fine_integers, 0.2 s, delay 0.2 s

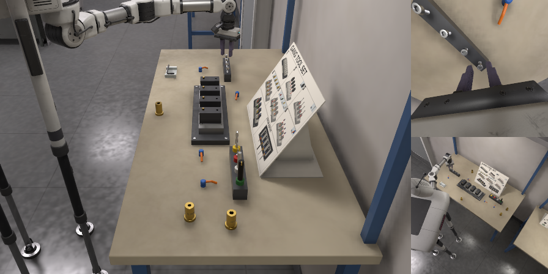R 926 62 929, 0 1 -100, -56 83 0, 30. Base. Camera 122 -1378 1610, 35 74 -57, 90 -44 0
92599,6237,92905,-9202,29973,94,2994,0,0,0

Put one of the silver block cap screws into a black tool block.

92555,6203,92745,-9196,29968,90,0,-3,-16,0
